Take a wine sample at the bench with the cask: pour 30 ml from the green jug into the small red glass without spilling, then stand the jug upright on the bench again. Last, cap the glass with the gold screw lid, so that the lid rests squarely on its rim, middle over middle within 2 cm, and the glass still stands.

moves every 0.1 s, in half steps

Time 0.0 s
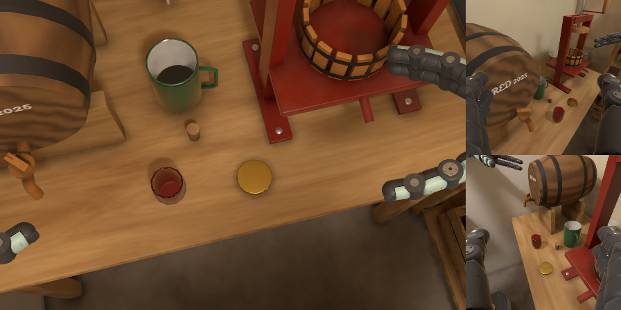C573 R552653310405529510514512598152t500408677i515590678m485590678e638557260 L428636282556528578583489445152t500592677i515409678m485409678e435552187

hold
R486500497501502496500t500504500i500497500m500497500
R466500496502502490500t500507500i500493500m500493500
R442498493501504484500t500510500i500490500m500490500
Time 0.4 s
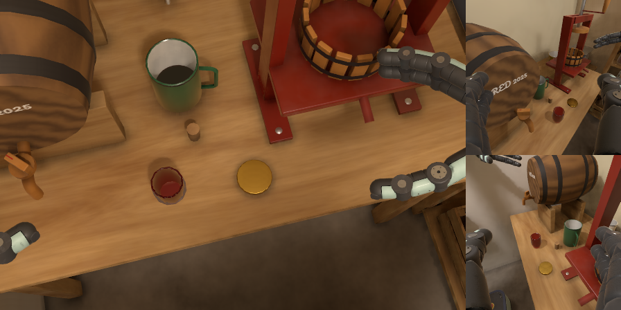C573 R548653309406533511515510598149t500414677i515585679m485585679e637556259 L428636282556528578583489445152t500592677i515409678m485409678e435552187

R424496494502506478500t500510500i500489500m500489500
R408496491503508474500t500509500i500489500m500489500
R396496489504510470500t500508500i500489500m500489500
R390498488504510468500t500506499i500490499m500490499
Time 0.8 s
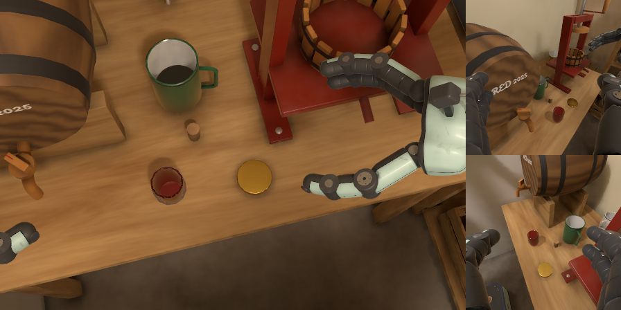C573 R530653308413547516521506598127t500424677i515573679m485573679e627550256 L428636282556528578583489445152t500592677i515409678m485409678e435552187

R390500490504510466500t500506499i500490499m500490499
R392508498502510468500t500506500i500496500m500496500
R397518507499512471500t500507500i500497500m500497500
R421520512498510479500t500500501i500496501m500496501
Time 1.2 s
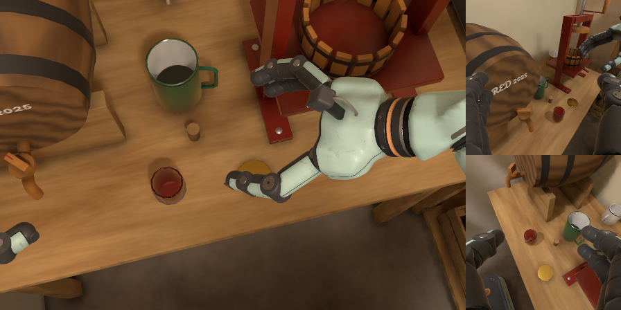C573 R508656308427565522528500596112t500431677i515565678m485565678e612548257 L428636282556528578583489445152t500592677i515409678m485409678e435552187

R451518513498506487500t500509501i500487500m500487500
R471514515499504494500t500499500i500499500m500499500
R475516516499504496500t500503500e490522533
R475516516497504495500t500500499e511536549
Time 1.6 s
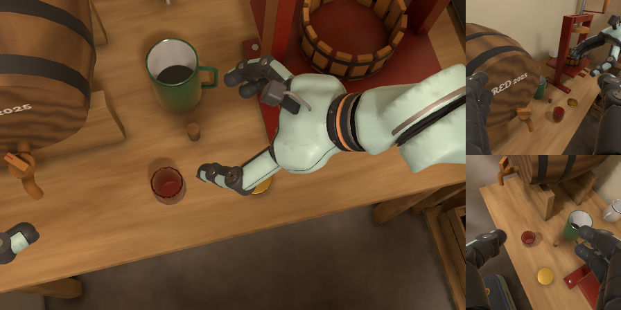C573 R499660310432570523532499595104t500434677i515560678m485560678e605552264 L428636282556528578583489445152t500592677i515409678m485409678e435552187

R477516516497504495500e515540552
R473520524497504495500
R460540541493506495500i500501500m500501500
R453560558491508496500
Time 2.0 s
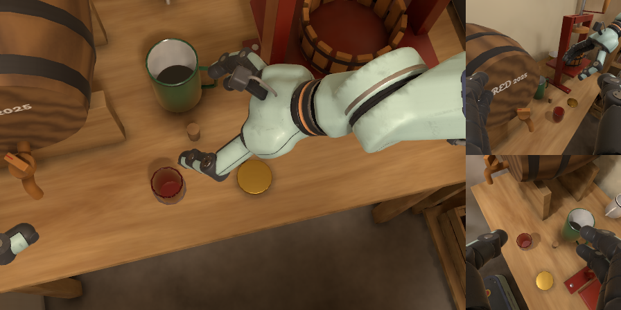C573 R491667317437574522536502593105t500436677i515563678m485563678e605563277 L428636282556528578583489445152t500592677i515409678m485409678e435552187

R459572570492510499500
R468570573496510499500
R477568579500512498500
R489566583505514497500
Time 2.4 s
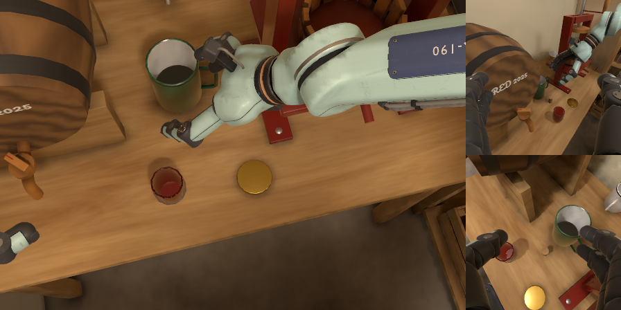C573 R485681331440576524542505591105t500436677i515563678m485563678e596578289 L428636282556528578583489445152t500592677i515409678m485409678e435552187

R494556576509514496500
R496544566511512494500
R500532557511510494500e455516504
R502524543509508494500e480522510
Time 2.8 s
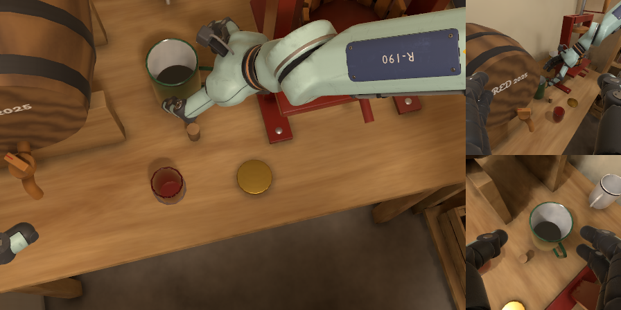C573 R484692345445577533549498587105t500436677i515563678m485563678e584582291 L428636282556528578583489445152t500592677i515409678m485409678e435552187

R502510525
hold
hold
R502498500
